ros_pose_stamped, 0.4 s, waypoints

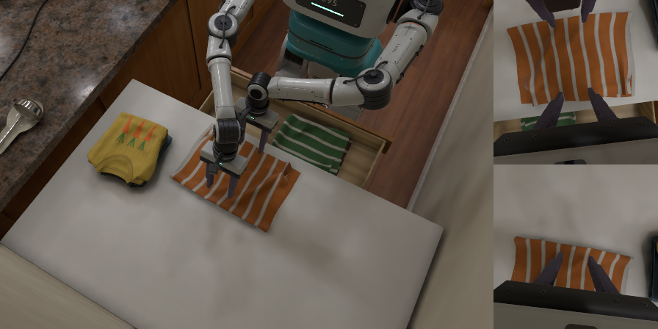R 673 -62 863, 25 0 -97, 1 -100 0, 62. L 492 -55 861, 19 1 -98, 1 -100 0, 62. Base. Camera 1093 274 2121, -38 -22 -90, -49 87 0
right_pose: {position: {x: 0.6726, y: -0.0616, z: 0.8632}, orientation: {x: -0.992, y: -0.004, z: -0.124, w: 0.000}}
right_gripper: {position: 0.0623}
left_pose: {position: {x: 0.4920, y: -0.0551, z: 0.8614}, orientation: {x: -0.995, y: -0.004, z: -0.096, w: 0.002}}
left_gripper: {position: 0.0615}
base: {forward: 0.0000, left: 0.0000, turn_left: 0.000}

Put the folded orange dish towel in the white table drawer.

right_pose: {position: {x: 0.6777, y: -0.0581, z: 0.8171}, orientation: {x: -0.992, y: 0.005, z: -0.122, w: 0.000}}
left_pose: {position: {x: 0.4931, y: -0.0561, z: 0.8165}, orientation: {x: -0.996, y: 0.000, z: -0.092, w: -0.003}}
left_gripper: {position: 0.0621}
base: {forward: -0.0002, left: 0.0000, turn_left: 0.000}
